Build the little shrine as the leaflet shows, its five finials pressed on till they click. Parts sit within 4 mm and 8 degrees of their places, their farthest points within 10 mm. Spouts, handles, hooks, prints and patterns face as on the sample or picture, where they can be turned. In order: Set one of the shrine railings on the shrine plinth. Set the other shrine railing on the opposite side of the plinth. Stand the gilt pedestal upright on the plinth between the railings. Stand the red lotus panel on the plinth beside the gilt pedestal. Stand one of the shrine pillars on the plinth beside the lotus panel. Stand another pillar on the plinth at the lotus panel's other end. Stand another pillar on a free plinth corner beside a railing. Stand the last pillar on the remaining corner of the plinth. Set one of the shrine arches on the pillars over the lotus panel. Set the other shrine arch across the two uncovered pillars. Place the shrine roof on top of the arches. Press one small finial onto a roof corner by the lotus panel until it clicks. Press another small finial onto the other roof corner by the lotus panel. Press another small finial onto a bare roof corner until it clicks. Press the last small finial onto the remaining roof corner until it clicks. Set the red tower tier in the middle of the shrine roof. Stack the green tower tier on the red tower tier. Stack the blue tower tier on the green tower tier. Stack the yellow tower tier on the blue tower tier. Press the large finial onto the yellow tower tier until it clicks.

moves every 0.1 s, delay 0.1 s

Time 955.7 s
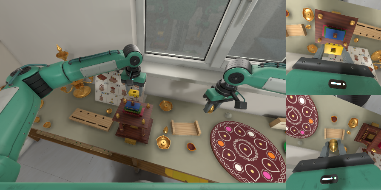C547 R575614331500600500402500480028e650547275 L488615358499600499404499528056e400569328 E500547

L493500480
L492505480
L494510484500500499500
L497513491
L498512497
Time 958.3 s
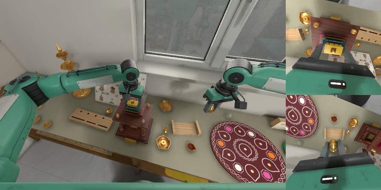C547 R575614331500600500402500480028e650547275 L485626351500600500404500528070e395576325 E500547

R486499502500503500500 L499495499
R472499506500506500500 L499491499
R459499510500509499500e474489542 L499486499
R452500512500511500500e469488546 L496482499e499490502
R449500512500512500500e465491546 L485479498e488487497
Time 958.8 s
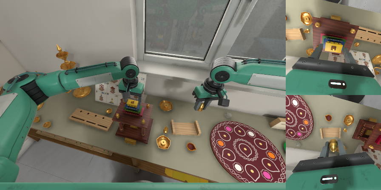C547 R562614334500600500401500490028e644545285 L485622351500600500404500528070e395575325 E500547

R449499512500512500500e462494544 L472479496e476488490
R448499511500512500500e460495542 L461485494500499499500e467492484
R448499511500512500500e458497539 L454492493
R449500512500512500500e458499535 L451496493500499500500
R450500513501512500500e455498532 L451497494
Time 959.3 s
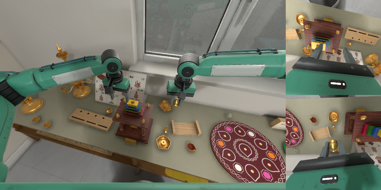C547 R535615341500600500401500513028e624541308 L467615349501600500404501527070e381569319 E500547

R450500513501512500500e455499529 L452497495
R450500512500512501500e454500526 L452497494500499501500
R451500512500512501500 L453498493
R451500512500512500500 L455498494500499500500
R451500512501511500500 L463498495
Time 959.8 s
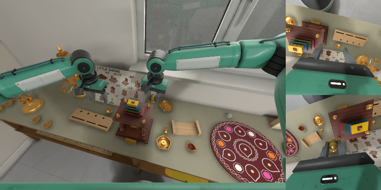C547 R507615349500600500406500535028e599540324 L441614346500600500403500526070e361567302 E500547

R453500512501511500500e452502514 L473498496
R462500510500509501500e460502510 L487498498
R474499507500507501500
R488499503
hold
